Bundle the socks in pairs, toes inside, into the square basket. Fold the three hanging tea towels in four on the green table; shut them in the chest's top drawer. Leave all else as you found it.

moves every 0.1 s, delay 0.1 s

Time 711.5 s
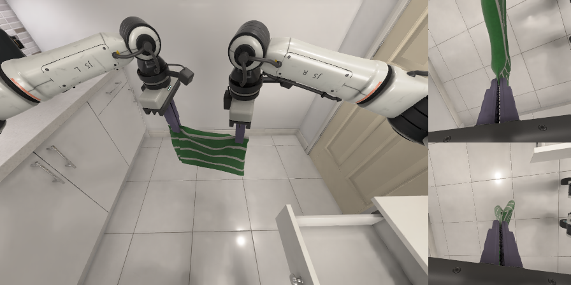C545 R521583342507598516477517404004e584531303 L471582354507598516478518404003e406531300 E500545

B530500500
B524500500
B518500500
B511500500
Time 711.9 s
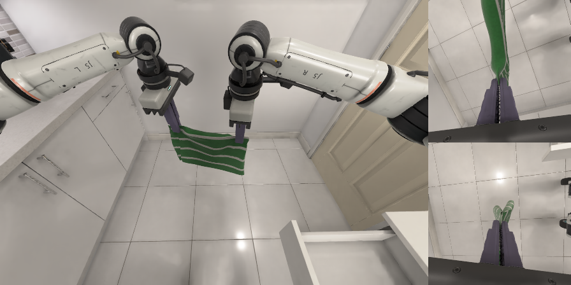C545 R521583342507598516477517404004e584531302 L471582354507598516478518404003e406531300 E500545

B505500499
B501500496
B500500491
B500500483
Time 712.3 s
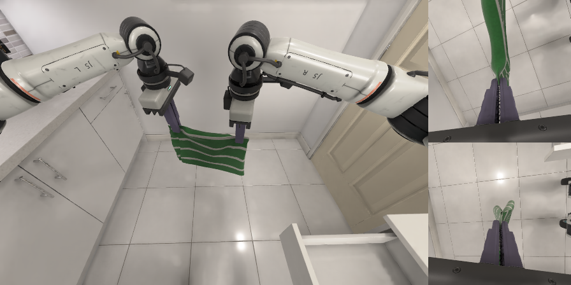C545 R521583342507598516477517404004e584531303 L471582354507598517478518404003e406531300 E500545

B500500475
R501500500 L501500501 B500500468
L501500500500501500500 B500500461
R501500500 L501500500 B500500455
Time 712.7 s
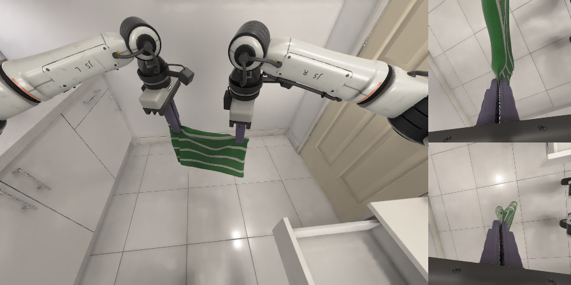C545 R521583342507598516477517404004e584531303 L471582355508598516477518404003e406531300 E500545

B500500449
Re500504500 B501500443
R501500500500501500500 B501500438
B500500434
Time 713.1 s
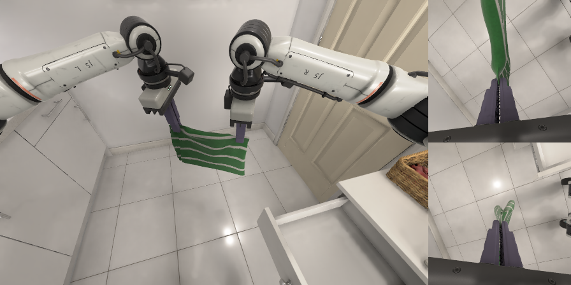C545 R521582342507598516477517404004e584531303 L471582355508598516477518404003e406530300 E500545

L501499500 B499500430
B500500426
B500500423
B500500421
